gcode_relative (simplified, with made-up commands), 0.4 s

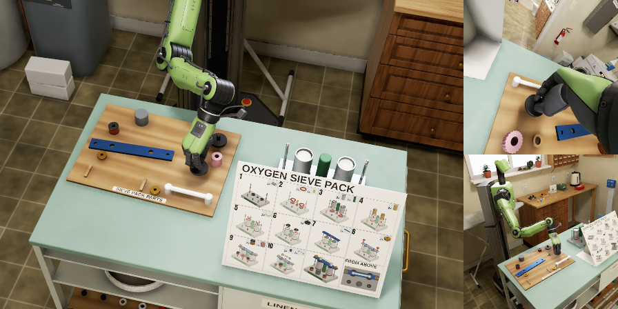R 537 -484 81, 0 0 -100, 33 -94 0, 3, tips 15 37 124, 24 55 126, 6 54 125, -10 42 57. Base. Camera 1471 -1108 1500, -50 39 -78, 58 81 4

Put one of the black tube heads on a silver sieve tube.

G91 G1 X37.3 Y56.6 Z37.9 A0.0 B0.0 C15.6 S0.0
M100 (ring) 0.0 1.3 -1.1
